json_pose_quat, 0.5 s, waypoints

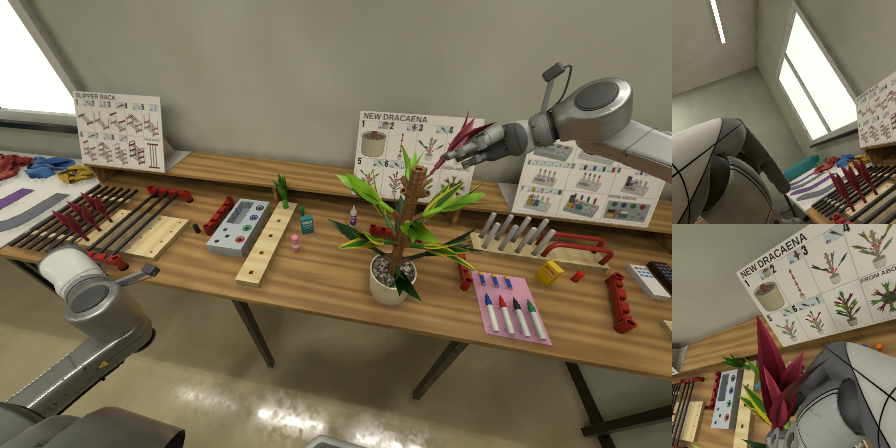R 676 -109 444, -36 87 -34, 81 12 -57, 0, tips 17 40 134, 18 61 135, 7 49 68, -11 47 60. L 353 637 261, 34 64 -68, -15 -68 -72, 14, tips 15 -29 134, 17 -72 135, 7 -47 80, -11 -44 71. Base. Camera 135 19 713, 71 16 -69, 22 -98 0
{"right": {"position": [0.676, -0.109, 0.444], "rotation": [0.556, -0.647, -0.500, -0.149], "gripper": 0.000, "thumb": [0.017, 0.040, 0.134], "index": [0.018, 0.061, 0.135], "middle": [0.007, 0.049, 0.068], "ring": [-0.011, 0.047, 0.060]}, "left": {"position": [0.353, 0.637, 0.261], "rotation": [0.375, -0.907, 0.138, -0.131], "gripper": 0.014, "thumb": [0.015, -0.029, 0.134], "index": [0.017, -0.072, 0.135], "middle": [0.007, -0.047, 0.080], "ring": [-0.011, -0.044, 0.071]}, "base": [0.000, 0.000, 0.000]}

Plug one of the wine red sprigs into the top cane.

{"right": {"position": [0.675, -0.106, 0.441], "rotation": [0.565, -0.642, -0.499, -0.139], "thumb": [0.017, 0.050, 0.130], "index": [0.019, 0.050, 0.132], "middle": [0.007, 0.048, 0.068], "ring": [-0.011, 0.046, 0.060]}, "left": {"ring": [-0.011, -0.043, 0.070]}}
